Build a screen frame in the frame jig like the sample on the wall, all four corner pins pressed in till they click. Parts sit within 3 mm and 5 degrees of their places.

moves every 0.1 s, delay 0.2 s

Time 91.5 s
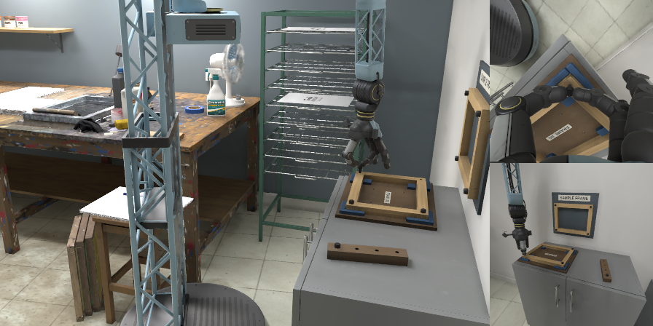C519 R602644668498600501589501546008t500481658i530594676m500512660r470599675e584460656

hold
R500505500t500507497i500503499m500488493r500500499
R500509500t500513493i500506497m500479486r500502498
R500512499t500519488i500505498m500470478r500501499
R500512500t500520487i500501500m500469477r500499500
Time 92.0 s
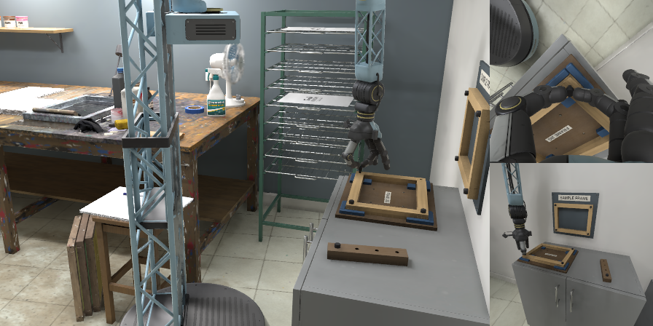C519 R602645668498600501589501546008t500481658i530595676m500512660r470598675e584461656

R500511500i500497501r500497502
R500514500i500496502m500469478r500496502
R501514500t500520487i500497501
R500512500
R500512500
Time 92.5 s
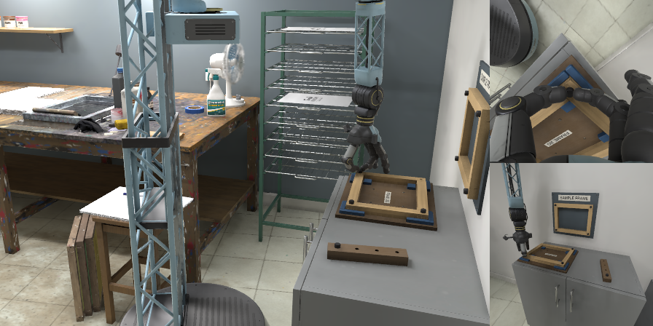C519 R602649668498600501589501546008t500481658i530597675m500513660r470598675e585465657

hold
hold
R500508500t500511495m500483491
R500505500t500501500m500499500
R500503500t500499500m500500501
